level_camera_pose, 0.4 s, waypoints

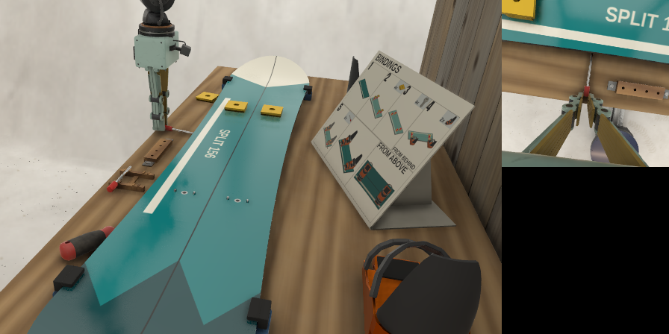R -221 488 1201, 1 100 0, -16 0 -99, 12. Base. Camera 483, 3 46 89, 100 -7 0
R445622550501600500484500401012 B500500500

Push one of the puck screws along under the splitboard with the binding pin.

R464622546501600500484500401000
